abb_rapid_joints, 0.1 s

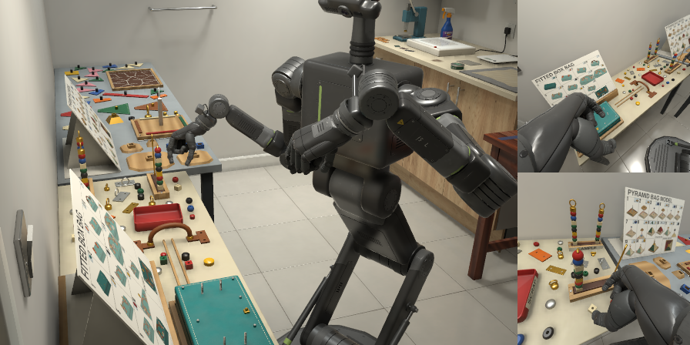R joints -23 11 65 131 37 -83 33, 207 -536 101, 37 18 -91, 43 -90 -1, 26, tips 15 18 124, 15 75 125, 7 43 74, -10 40 66, -21 39 60. L joints 75 52 -39 99 103 -91 15, 429 202 375, -27 -28 -92, -76 65 2, 29, tips 15 -16 124, 15 -78 125, 6 -44 74, -10 -41 66, -22 -39 59. Torso joints 344. Base. Camera 1232 872 826, -64 -65 -41, -71 70 1
T_ROB_R: MoveAbsJ [-23.1,11.4,64.6,130.9,36.9,-82.6,32.7], vmax, fine, tool0;
T_ROB_R: g_MoveTo 26.1;
T_ROB_R: Set_thumb [14.6,18.2,124.2];
T_ROB_R: Set_index [14.7,75.3,125.4];
T_ROB_R: Set_middle [6.6,43.3,73.8];
T_ROB_R: Set_ring [-10.1,40.4,66.3];
T_ROB_R: Set_little [-21.1,38.9,59.8];
T_ROB_L: MoveAbsJ [74.6,52.0,-38.6,99.0,103.0,-91.4,14.5], vmax, fine, tool0;
T_ROB_L: g_MoveTo 29.3;
T_ROB_L: Set_thumb [15.0,-16.3,124.4];
T_ROB_L: Set_index [14.9,-77.6,125.3];
T_ROB_L: Set_middle [6.2,-43.6,74.1];
T_ROB_L: Set_ring [-10.0,-40.7,65.6];
T_ROB_L: Set_little [-21.7,-38.6,59.3];
Set_torso [344.1];
Set_base [0.0,0.0,0.0];

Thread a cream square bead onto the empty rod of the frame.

T_ROB_R: MoveAbsJ [-20.3,3.1,59.4,130.6,20.5,-77.5,38.3], vmax, fine, tool0;
T_ROB_R: g_MoveTo 26.3;
T_ROB_R: Set_thumb [14.8,18.0,124.2];
T_ROB_R: Set_middle [6.6,43.1,73.6];
T_ROB_R: Set_ring [-10.3,40.5,66.1];
T_ROB_R: Set_little [-20.7,38.8,59.8];
T_ROB_L: g_MoveTo 29.5;
T_ROB_L: Set_thumb [15.1,-15.9,124.4];
T_ROB_L: Set_index [15.0,-77.5,125.3];
T_ROB_L: Set_middle [6.1,-43.5,73.7];
T_ROB_L: Set_ring [-10.0,-40.6,65.2];
T_ROB_L: Set_little [-21.5,-38.6,59.3];
